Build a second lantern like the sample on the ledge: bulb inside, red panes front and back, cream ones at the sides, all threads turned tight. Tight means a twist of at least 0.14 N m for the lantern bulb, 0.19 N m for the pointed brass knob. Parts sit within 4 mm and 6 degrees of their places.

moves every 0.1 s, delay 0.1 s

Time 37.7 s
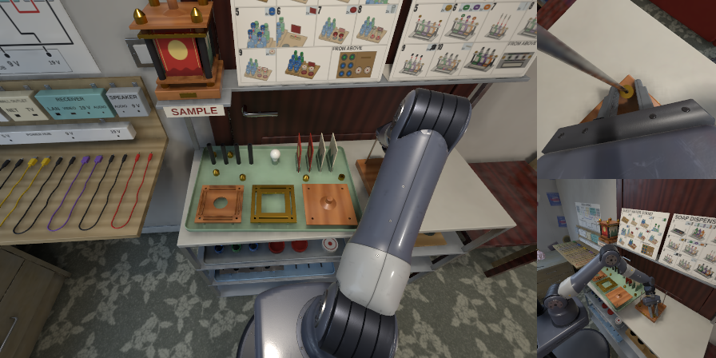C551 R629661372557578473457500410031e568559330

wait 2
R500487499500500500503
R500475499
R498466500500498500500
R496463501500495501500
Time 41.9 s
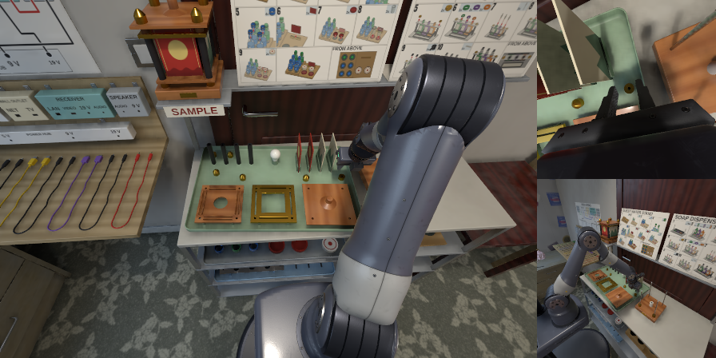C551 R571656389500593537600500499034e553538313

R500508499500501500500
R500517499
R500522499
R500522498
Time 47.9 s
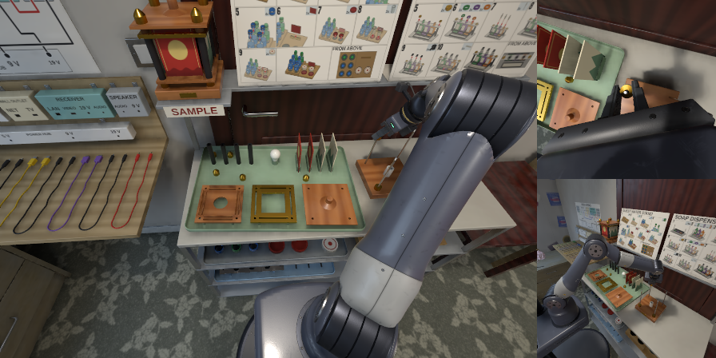C551 R595632401472587541582500557021e570544314

R500528499509500505500
R500533499505500503500
R500538499
R500538499
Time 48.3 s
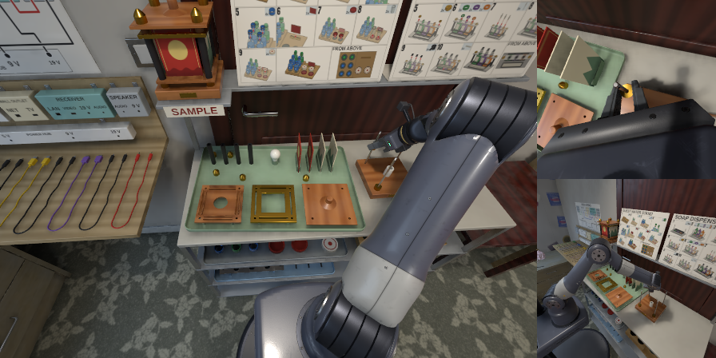C551 R595645402466579550582500557021e575550317

R500533499
R500525499
R500518499
R500513499
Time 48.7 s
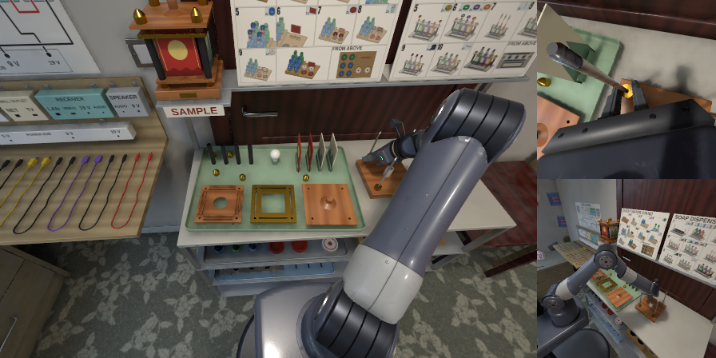C551 R595659401466580550582500557021e578556322

hold
R500501499
hold
hold
R500499499500500500510
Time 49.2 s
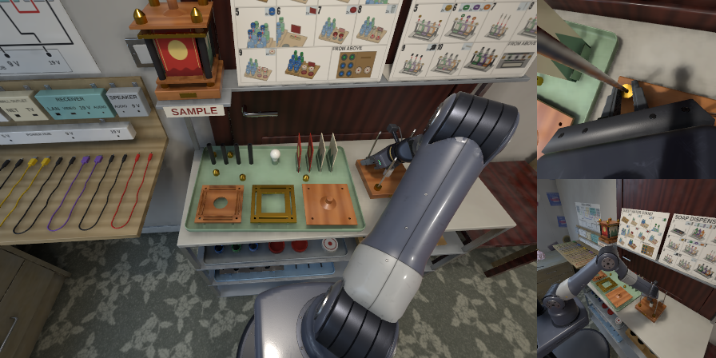C551 R594661401466580550582500557021e578557322

hold
hold
R500499499
hold
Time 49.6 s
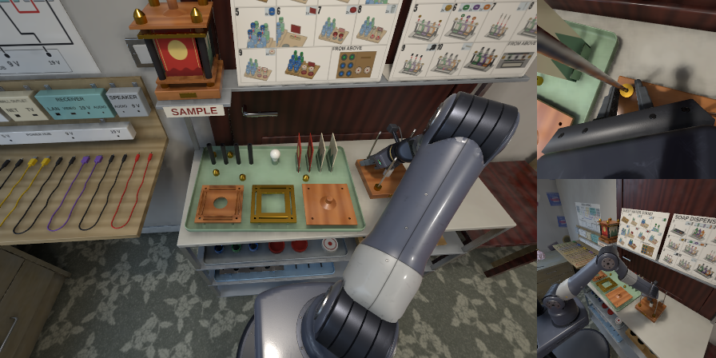C551 R595661401466580550582500557031e578557322

hold
R504493496496500497509
R508487493493500495500
R511480490490500493500
R513477487487500491500
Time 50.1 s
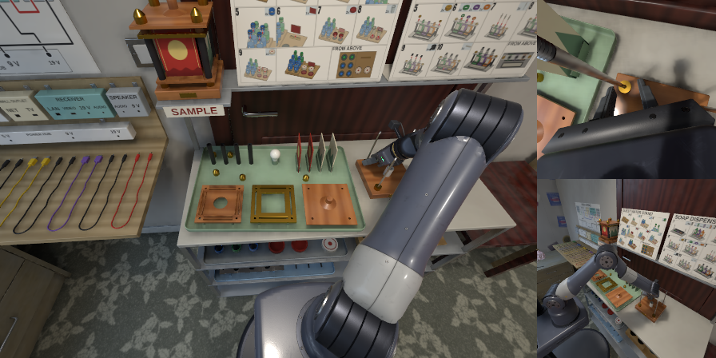C551 R598657399471586542582500557040e576553320

R515475486486500490500
R515475485486500490500
R516474485486500490500
R516474486486501490500
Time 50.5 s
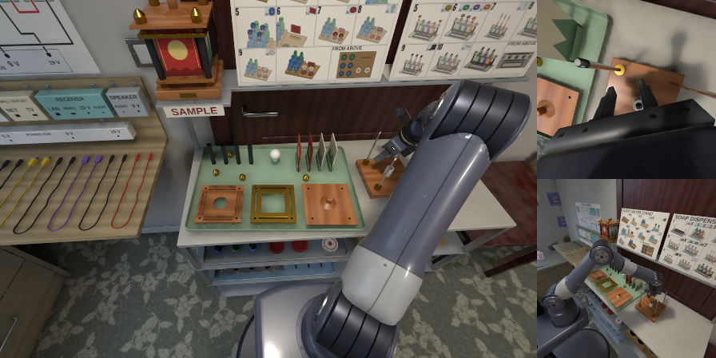C551 R604646393484596523582500557040e572548318

R515474486486501490500
R514476486486500490500
R512479488488500492500
R509485492492500495500
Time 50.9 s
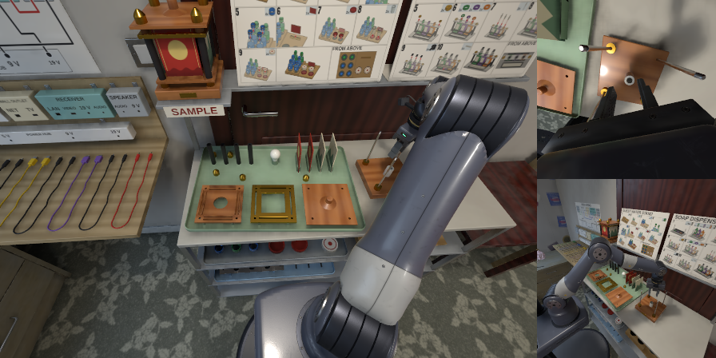C551 R610636387498600504583500556040e570547318

R505492496496500497500
hold
hold
hold
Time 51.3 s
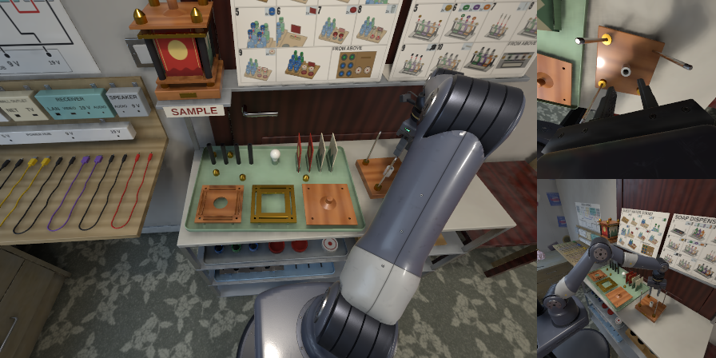C551 R612634386500600500583500556040e569548318

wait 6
R500508499500499500500
R500519499
R499526499
R499528499
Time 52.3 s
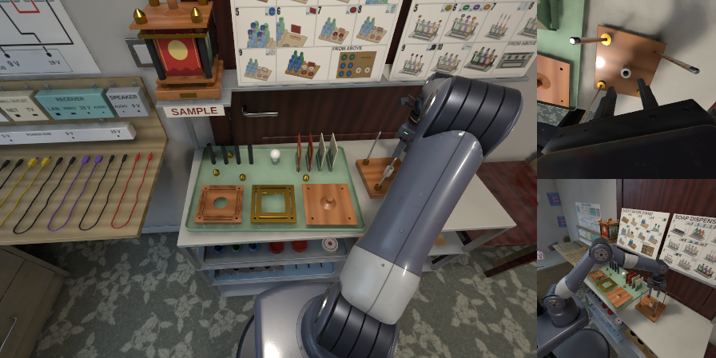C551 R612639386500600500582500557040e570550320

R500529499
R500529499
R500525499
R500520499
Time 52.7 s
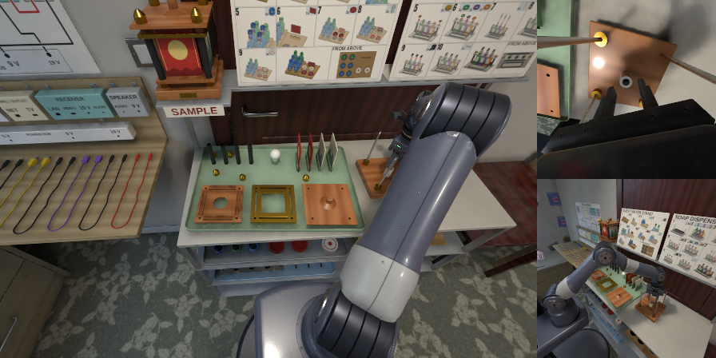C551 R612652386500600500582500557040e572554323

R500516499
R499512499
R499506499
hold
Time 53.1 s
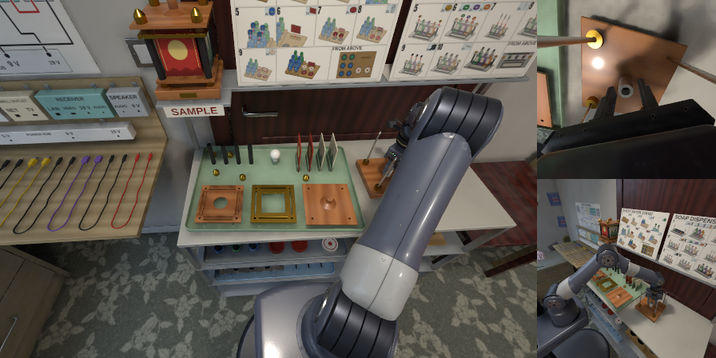C551 R612659386500600500582500557040e573556325

hold
R500498499500500500460
hold
hold
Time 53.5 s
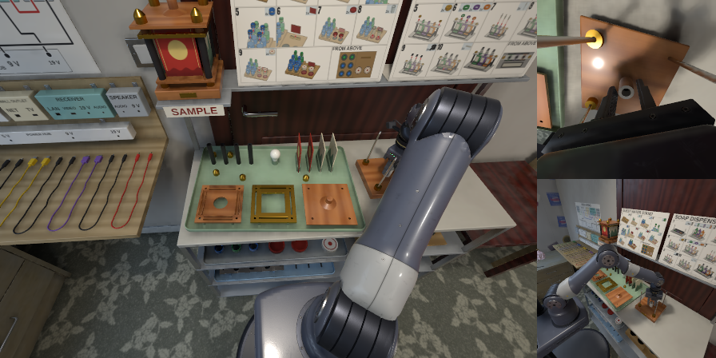C551 R612659386500600500582500557027e573556325

hold
hold
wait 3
R500500495
R501500491
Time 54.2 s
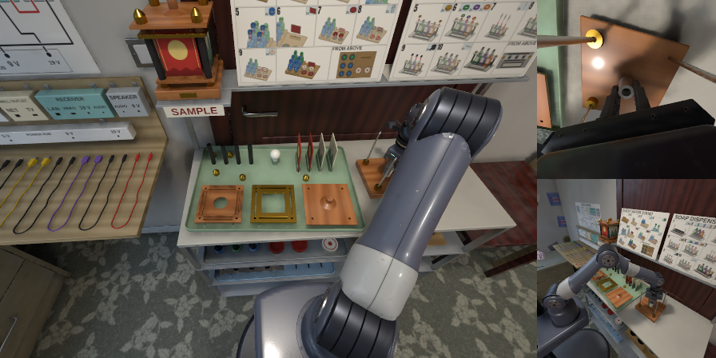C551 R612659386500600500582500557024e573556324

R501500486
R501500482
R500500480
R500499480
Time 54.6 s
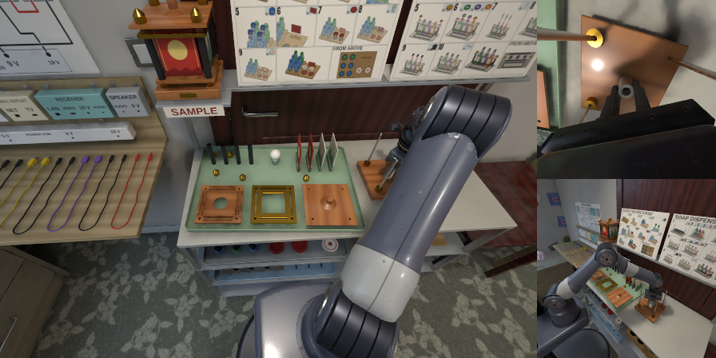C551 R612659382500600502582499557025e573553321

R500499481
R501500483
R501499486
R500499489
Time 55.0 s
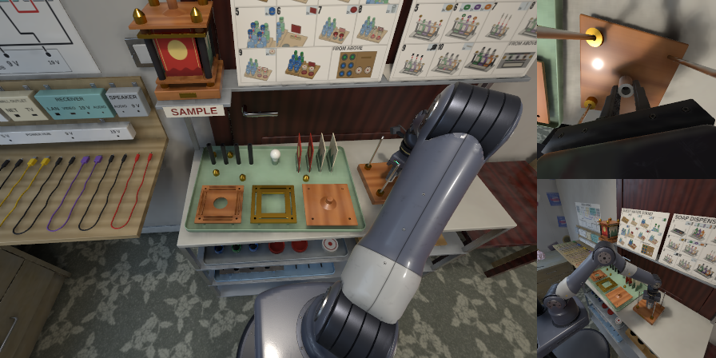C551 R612659379500600502582499557024e573551319

hold
hold
R500499494498499500515
hold
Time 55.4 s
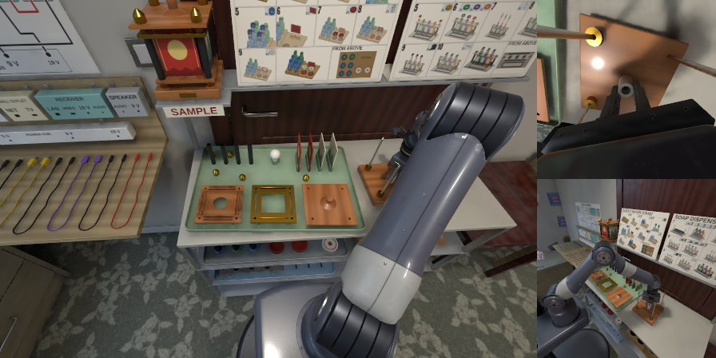C551 R612659377500600501582500557030e573551319

hold
hold
hold
hold
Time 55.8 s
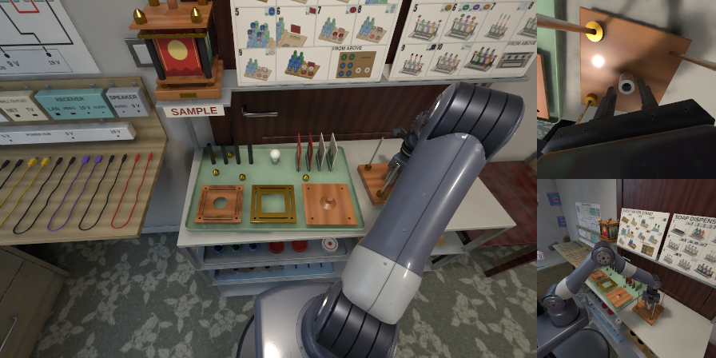C551 R612659377500600500582500557040e573551320

hold
hold
R500487499
R500474499
R500466499
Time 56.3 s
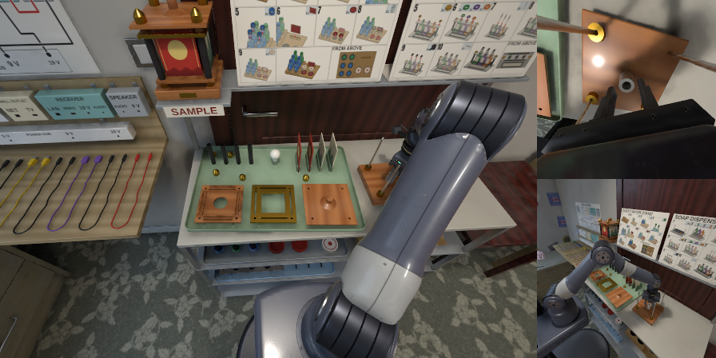C551 R612653377500600500582500558040e572549318

R499466499
R499468499
R500473499
R500484499
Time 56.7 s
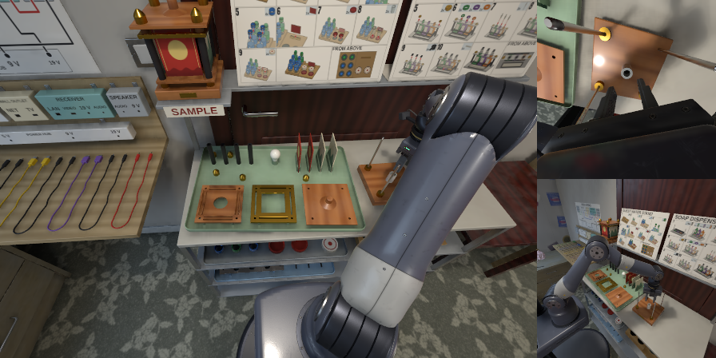C551 R612640377500600500582500558040e569544314

hold
hold
hold
R500499500
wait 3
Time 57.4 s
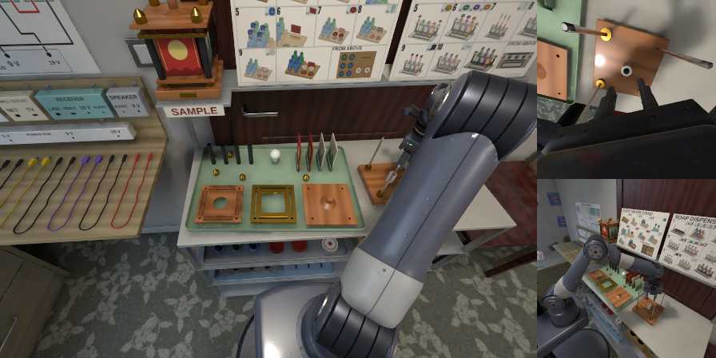C551 R612639377500600500582500557040e569544314

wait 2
R488494497501501500500
R476487495501502499500
R464480493502503499500
R458478492502503499500
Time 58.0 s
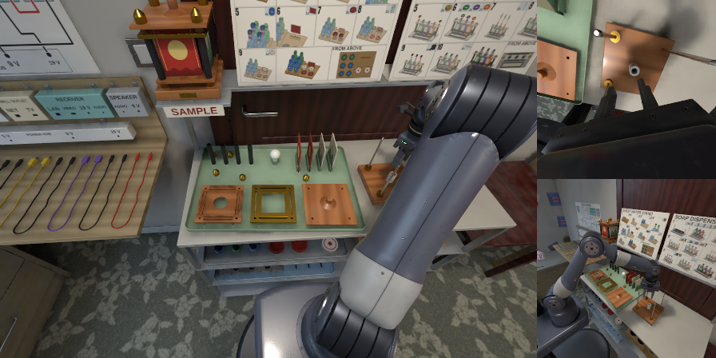C551 R603634376501600502583498555040e563539309

R455476491503503499500
R455477491503503499500
R456477491502503499500
R455476491502503499500
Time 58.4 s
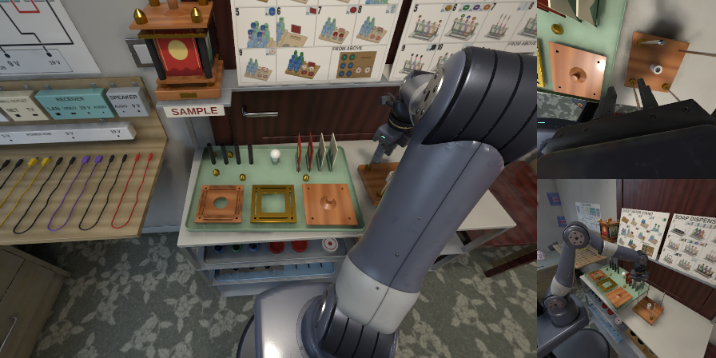C551 R584624373504600506586494551040e551530299

R456476491502503499500
R456476491502503499500
R456477491503503499500
R455477491503503499500
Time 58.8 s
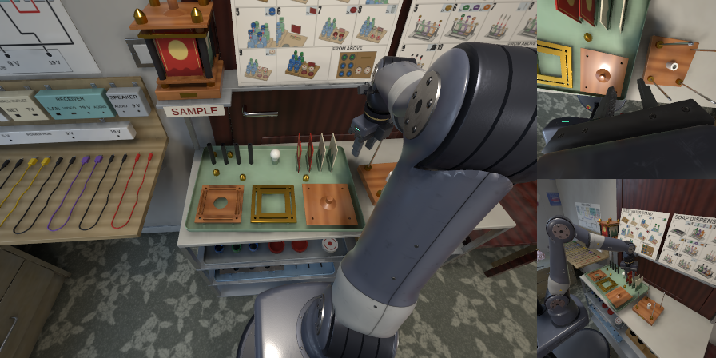C551 R564614369506599509588490547040e542525287

R455477492502503499500
R456477492502504499500
R456476492502504499500
R456476491502503499500
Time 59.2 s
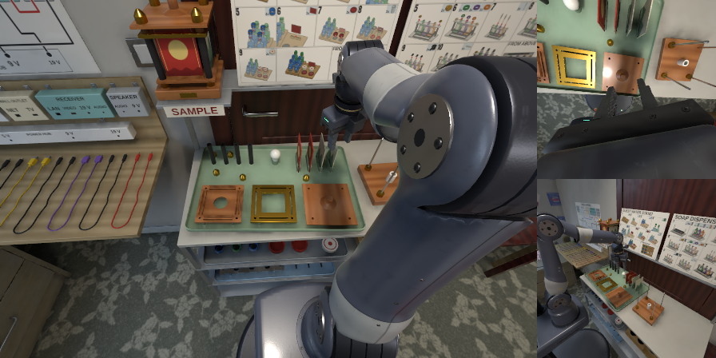C551 R545604366510599512590486541040e537523277

R456477492502503499500
R458478492502503499500
R466482494502502499500
R476486495501502499500
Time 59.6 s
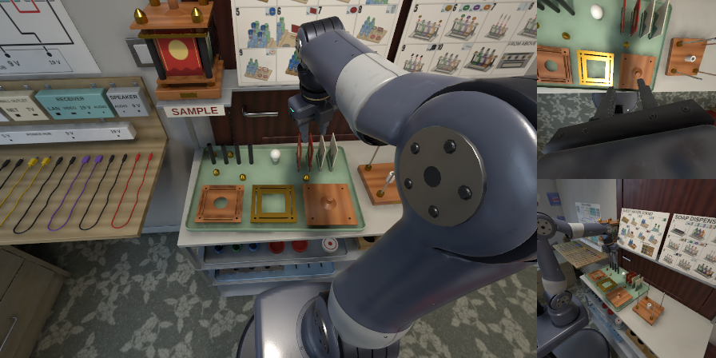C551 R527594363513598515591482537040e536522272

R487493497
R496497499
hold
hold
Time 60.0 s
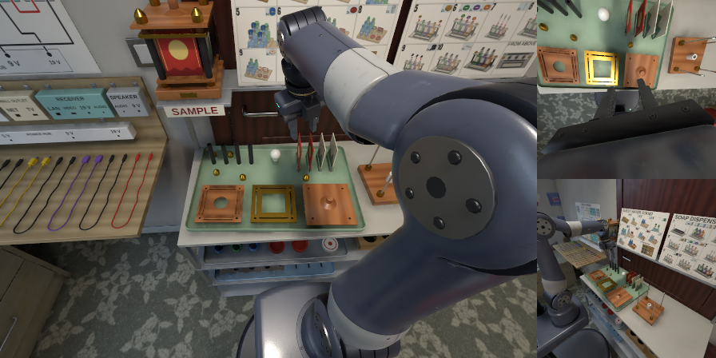C551 R524592363513598515592482536040e535522272

hold
hold
R501501500
R501501501
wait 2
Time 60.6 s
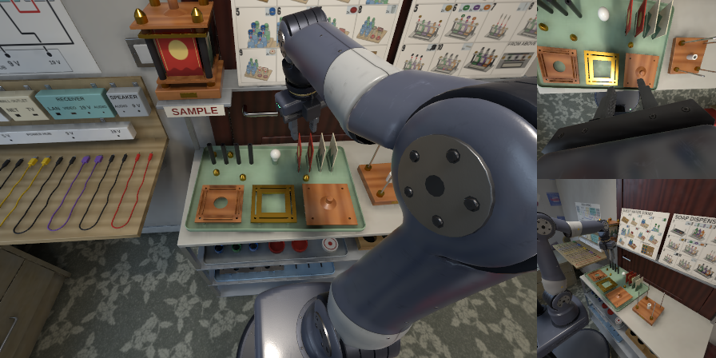C551 R524593363513598515592482536040e535522273

hold
B500503500
B500513500
B501526500
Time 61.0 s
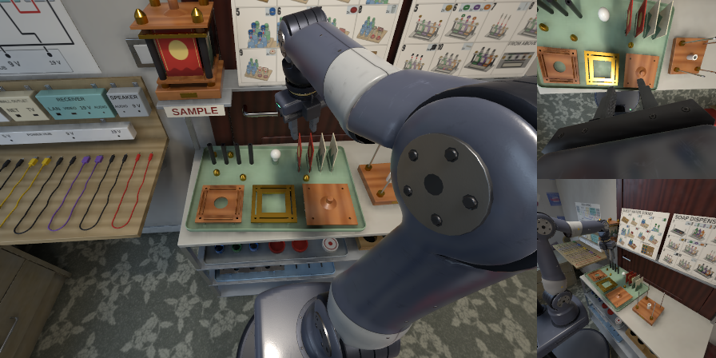C551 R524593363513598515592482536040e534522273

B501539500
B501550499
B501557499
B502560500
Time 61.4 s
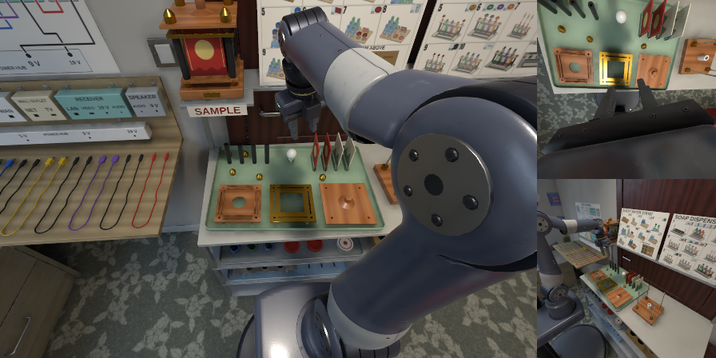C551 R524593363513598515592482536040e535522273

B502562500
B501559500
B501553499
B501543500
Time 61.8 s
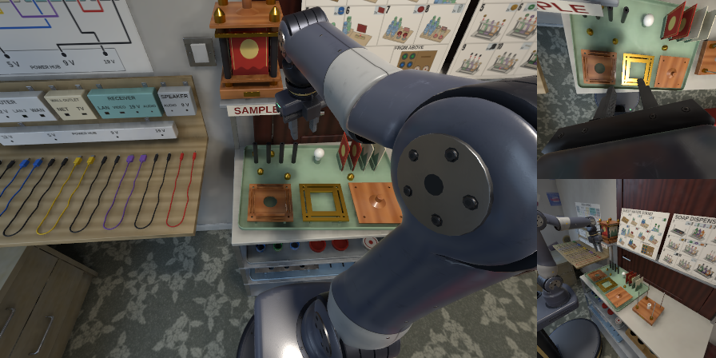C551 R524593363513598515591482536040e536522273

B501533500
B500519500
hold
hold
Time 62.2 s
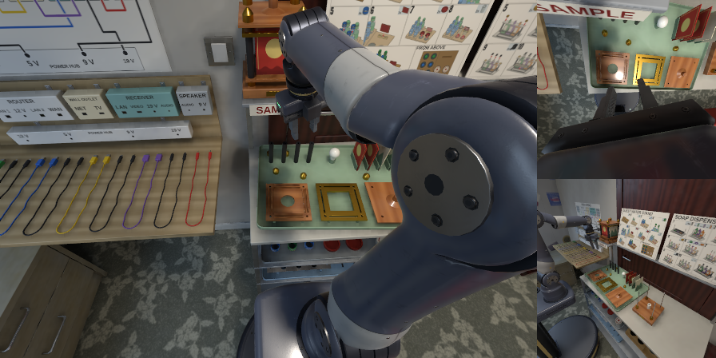C551 R524593363513598515591482536040e536522273

hold
hold
hold
hold
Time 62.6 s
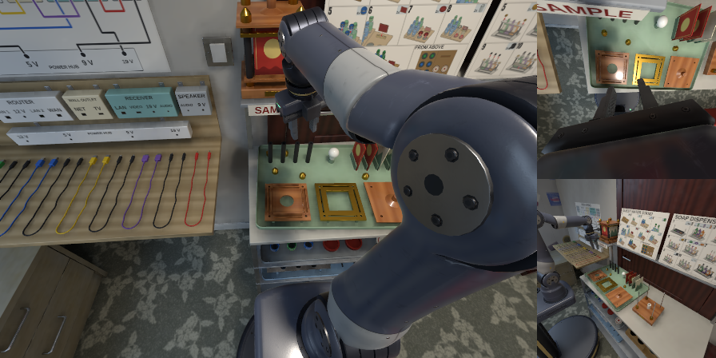C551 R524593363513598515592482536040e535522273

hold
R501502500
R501506500e500506500
R501511499e500513500
R500516499e500518499
R500520500e500520500
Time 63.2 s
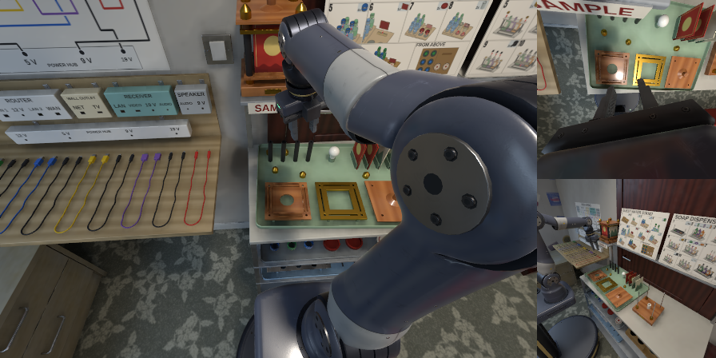C551 R524593363513598515592482536040e535523273

R501525500e500521501
R501526500e500521501
R501522499e500521500
R500520499e500521499
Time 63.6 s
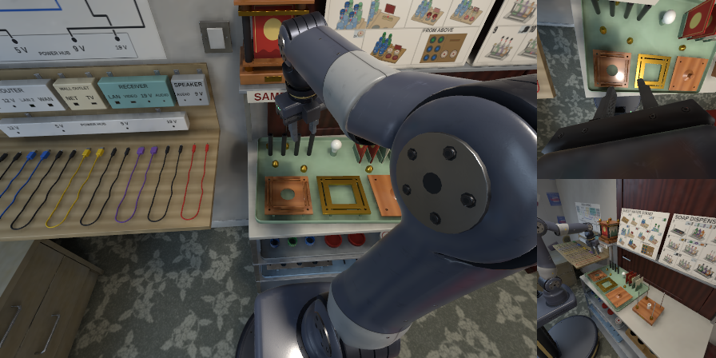C551 R524595363513598515592482536040e535524273

R500519500e500521500
R501520500e500521500
R501521500e500521500
R501520499e500521500
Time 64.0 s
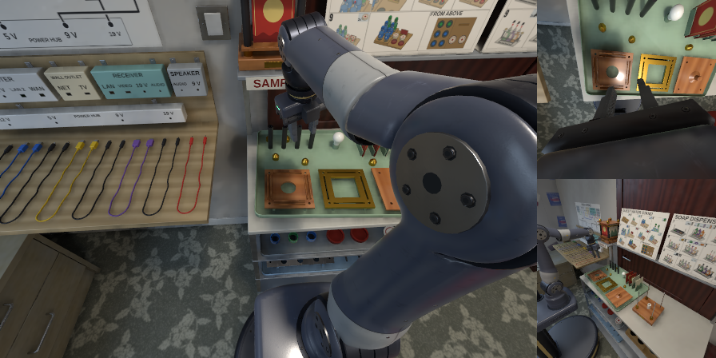C551 R524594363513598515592482536040e535524273

R500520499e500521500
R500521500e500521500
R500521500e500521500
R501521500e500521500
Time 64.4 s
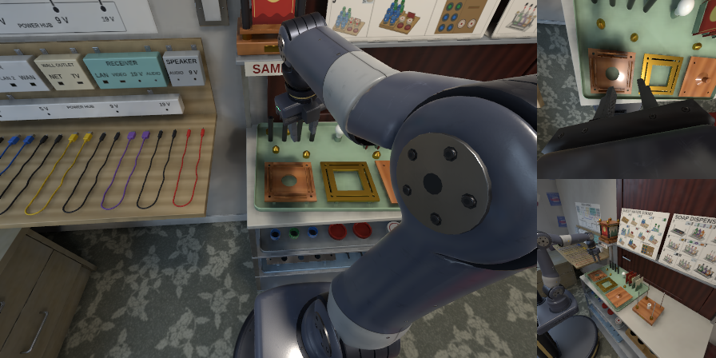C551 R524595363513598515592482536040e535524273

R501520499e500521500
R501519500e500521500
R500519500e500521500
R500521500e500521500
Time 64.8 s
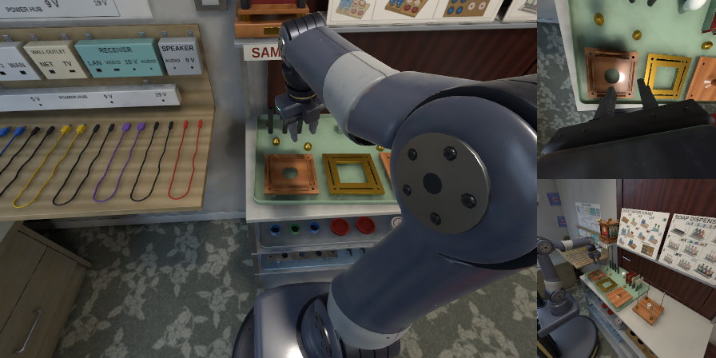C551 R524594363513598515592482536040e535524273

R501522499e500521500
R501520499e500521500
R501517500e500521499
R500513500e500520499
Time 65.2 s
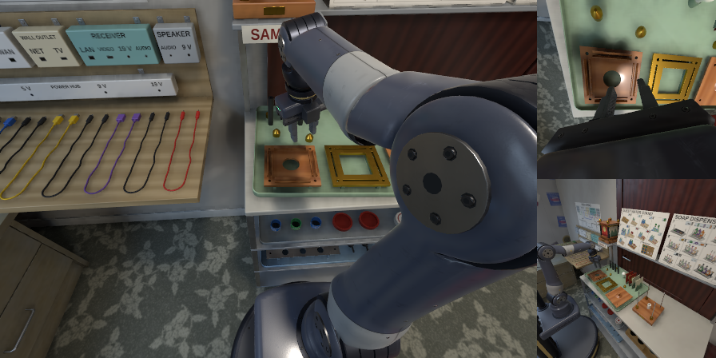C551 R524594363513598515592482536040e535524273

R500507500e500512499
hold
R501501500
hold
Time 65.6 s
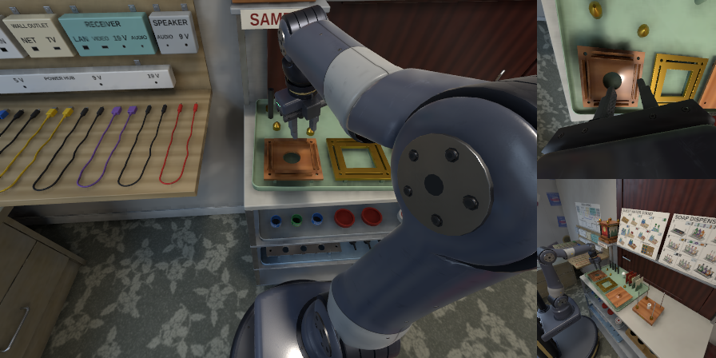C551 R524592363513598515592482536040e535522273

hold
hold
R492503504501501499494
R483506509502502499500
